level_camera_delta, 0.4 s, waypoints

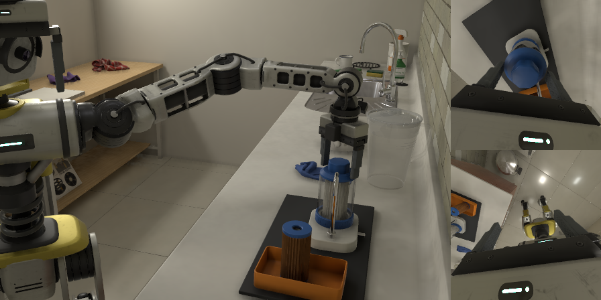R -305 170 699, 0 100 0, -93 0 -36, 110. L 276 462 1088, 0 100 0, 56 1 -83, 85. Base. Camera 647, 0 36 93, 100 0 0

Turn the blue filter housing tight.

R500500500 L497468500500501500500 B500500500
